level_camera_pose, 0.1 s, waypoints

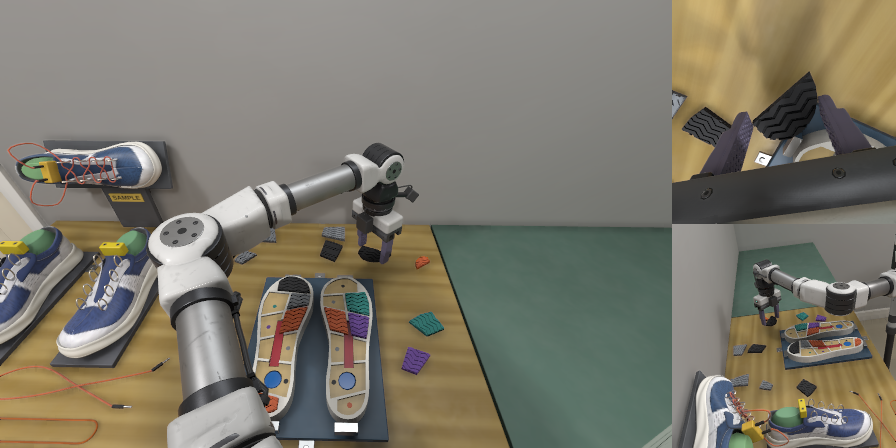R 88 489 522, 0 100 0, 61 0 -79, 65. Base. Camera 1368, 0 62 78, 100 0 0
R522622380500600500561500421065 B500500500

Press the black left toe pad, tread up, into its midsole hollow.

R519621377500600500520500402063
